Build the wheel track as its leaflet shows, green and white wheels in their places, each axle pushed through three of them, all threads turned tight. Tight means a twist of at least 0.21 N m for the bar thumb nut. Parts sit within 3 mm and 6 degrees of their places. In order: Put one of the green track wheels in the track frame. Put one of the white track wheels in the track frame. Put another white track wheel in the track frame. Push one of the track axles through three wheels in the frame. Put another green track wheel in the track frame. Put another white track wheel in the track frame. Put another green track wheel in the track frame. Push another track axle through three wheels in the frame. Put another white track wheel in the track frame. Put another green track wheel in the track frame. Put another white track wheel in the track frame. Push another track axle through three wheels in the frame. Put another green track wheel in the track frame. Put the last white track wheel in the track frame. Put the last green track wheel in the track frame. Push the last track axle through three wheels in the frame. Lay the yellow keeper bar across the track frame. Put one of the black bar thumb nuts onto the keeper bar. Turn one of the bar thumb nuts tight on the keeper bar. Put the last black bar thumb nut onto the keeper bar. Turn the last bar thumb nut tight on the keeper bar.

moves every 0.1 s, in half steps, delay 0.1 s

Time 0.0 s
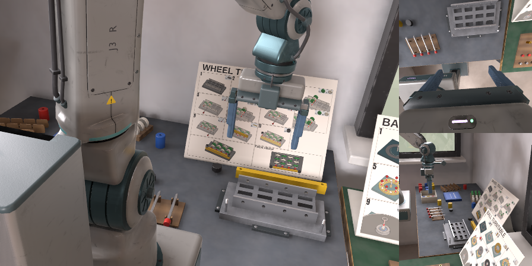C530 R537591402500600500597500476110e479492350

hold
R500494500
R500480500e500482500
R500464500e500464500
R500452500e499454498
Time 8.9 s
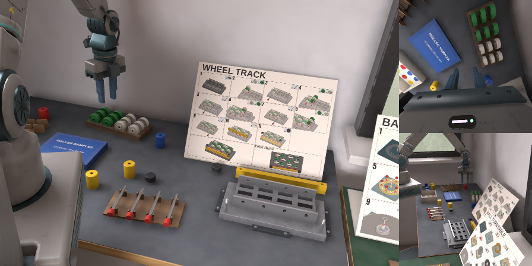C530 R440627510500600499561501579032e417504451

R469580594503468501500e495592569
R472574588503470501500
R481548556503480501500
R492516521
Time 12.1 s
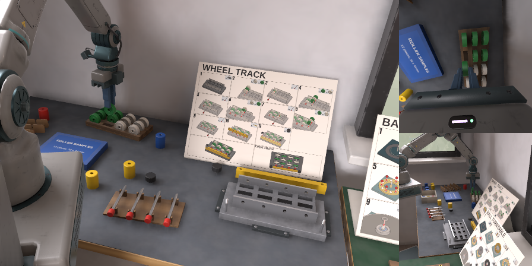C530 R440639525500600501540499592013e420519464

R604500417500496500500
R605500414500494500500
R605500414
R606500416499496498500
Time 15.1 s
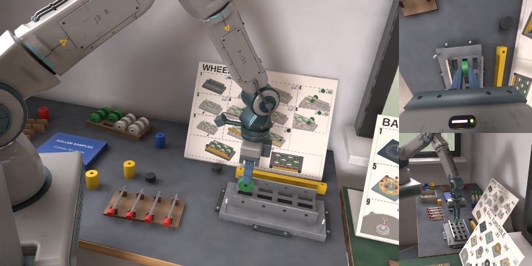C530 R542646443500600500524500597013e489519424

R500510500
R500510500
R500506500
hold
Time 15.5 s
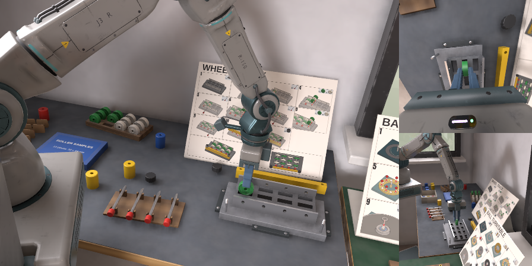C530 R542648443500600500524500597013e490521425

hold
R499506498
R500512500500500500510
R500510500500500500507
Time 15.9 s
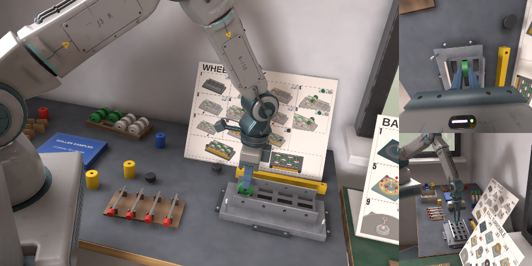C530 R542649442500600500524500597014e490521425

R500504500
hold
hold
hold
R500486500
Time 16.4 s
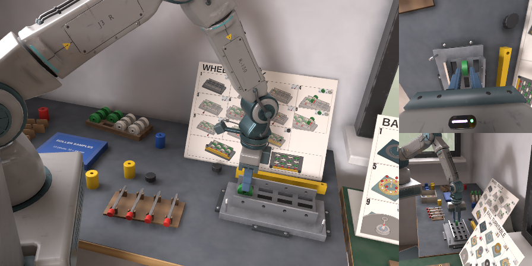C530 R542650442500600500524500597020e491522425

R494474506
R467474530500502500500
R435480559
R413490580500504500500
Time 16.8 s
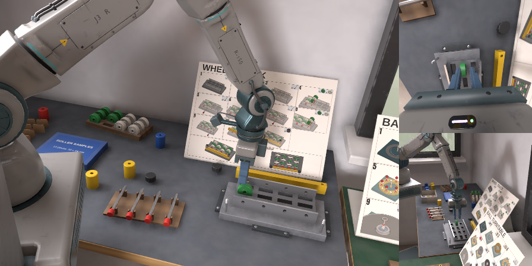C530 R538646446500600500525500597020e488519426

R407496586500506500500
R404500588500506500500e437488562
R404500588500506500500e433492563
R402500589500506500500
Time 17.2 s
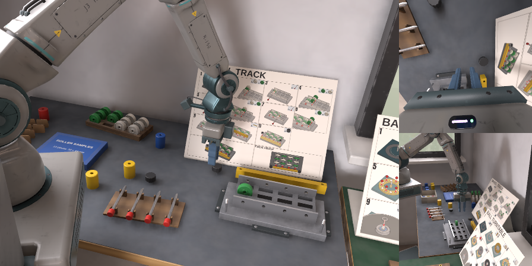C530 R518645465501600500529500596020e476515437

R404500588501506502500
R404500588499504503500
R404500588498504501500
R402500589500506500500
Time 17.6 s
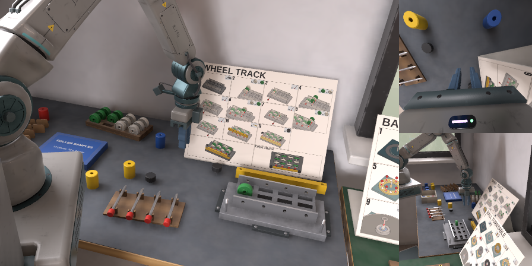C530 R498645483500600500533500595020e462514448

R402500589500506500500
R404500588500506500500e425516542
R404500588500506500500e424518540
R403500586501504502500e426522536
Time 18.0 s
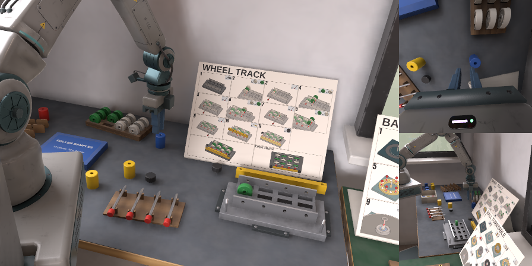C530 R477645502500600499537500593020e446517458

R408500583501504502500e433526532
R428510566500504500500e451528528
R452516544e470526521
R479514520
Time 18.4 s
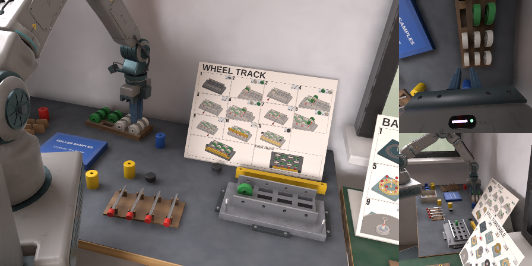C530 R460646517500600499540501592020e432522465

R494506506
hold
hold
hold
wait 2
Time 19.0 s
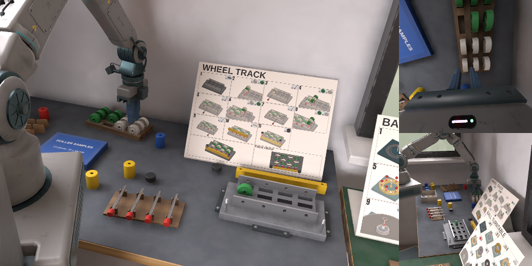C530 R458648519500600500540500592020e431524466

R500514500500502500500
R500528500
R500532500
R500524500
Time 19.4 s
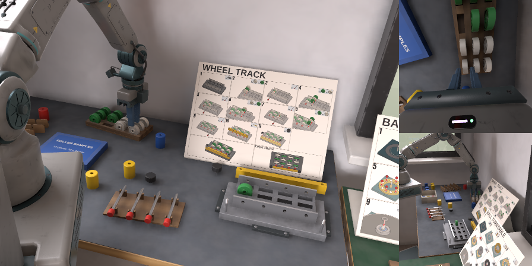C530 R458651519500600499541500591020e431526467

R499514498
hold
hold
R500498500501500502486
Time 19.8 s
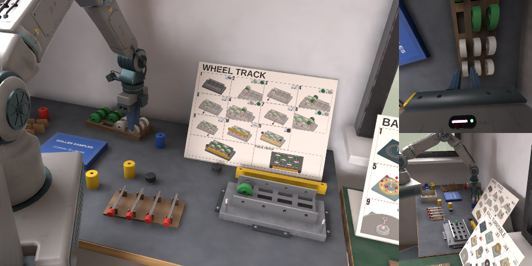C530 R458654519500600499541500591020e432528468

hold
hold
hold
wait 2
R500486500
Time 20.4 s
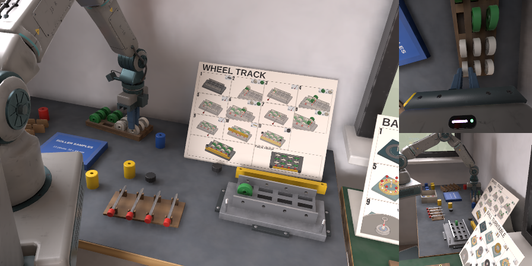C530 R458654519499600500541500591013e432528468

R502466499
R507434493
R518416480
R546436453500496500500
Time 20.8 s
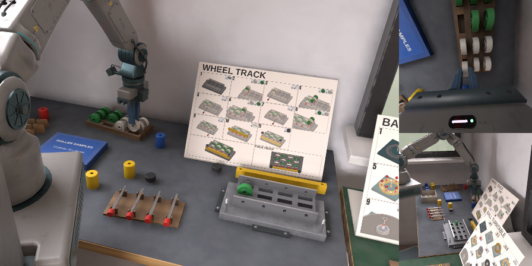C530 R459647518499600500541500591013e432523465

R573474424
R588496410500494500500e554470466
R593498407500494500500
R592500406499494498500
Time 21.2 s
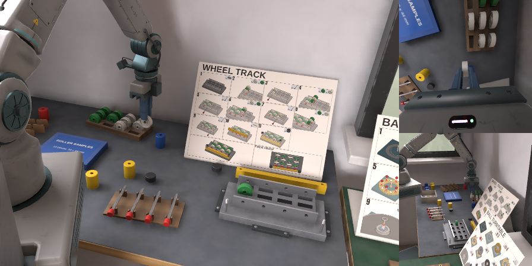C530 R472638505499600500538500593013e440513457

R592500406499494498500
R592500406500494500500
R592500406500494500500
R592500406
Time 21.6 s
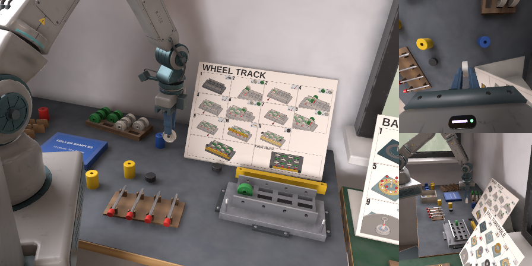C530 R492638485500600500534500594013e454509448

R593500407500496500500e560498453
R592500406500494500500
R592500406499494498500
R592498406499494498500
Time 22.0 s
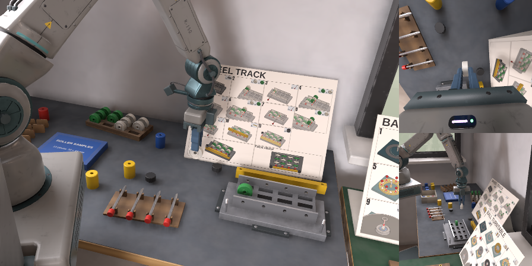C530 R511638465499600501530500595013e468508437

R592500406500494500500
R592500406500494500500
R585502410
R563512435500496500500e539520469
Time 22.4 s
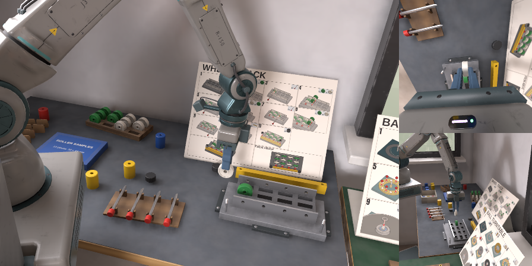C530 R531638445499600500526500597013e481510425

R538522462e529524487
R517532485
R504534495499500498500
R499522498
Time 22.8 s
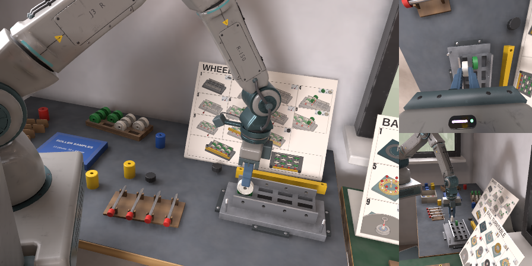C530 R540643435499600500524500597013e488515420

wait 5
R500500500
hold
hold
R501504502
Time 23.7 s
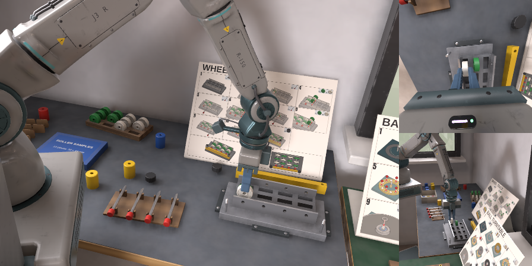C530 R540645435500600500524500597013e489516421

R499508503
R499510503
R500510500
R500510500
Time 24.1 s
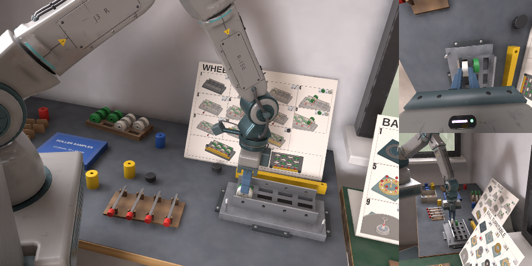C530 R540647435500600500524500597013e490517421

R500508500
R500506500
hold
hold
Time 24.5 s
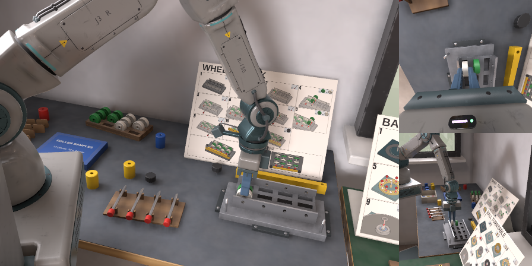C530 R540649435500600500524500597013e491519422

hold
R500506500
R500512500500500500510
R500510500500500500507
hold
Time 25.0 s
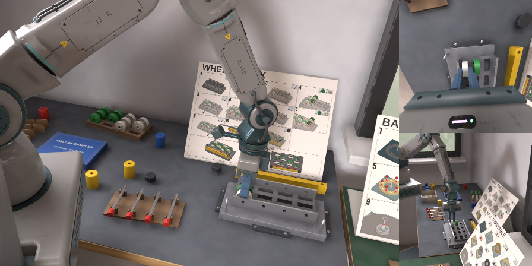C530 R540650435500600500524500597022e491520422

hold
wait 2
R500488500
R496476505
R474474530500502500500
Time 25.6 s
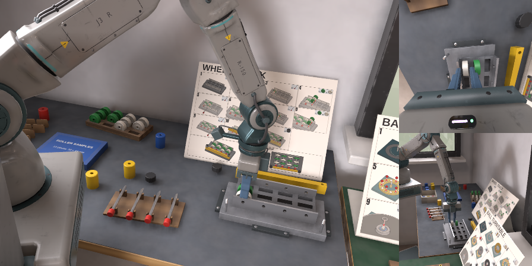C530 R540649435500600500524500597020e491519422

R447480559500504500500
R428488582500504500500
R422494591500504500500
R420498594500506500500e445492562
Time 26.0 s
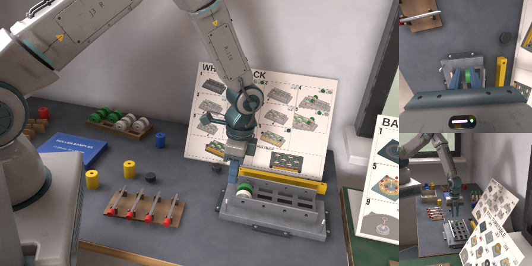C530 R531645446500600500526500597020e484515427

R418500595e440496563
R417500594501504502500e440500558
R418500593501506502500e440502556
R417500594500506500500
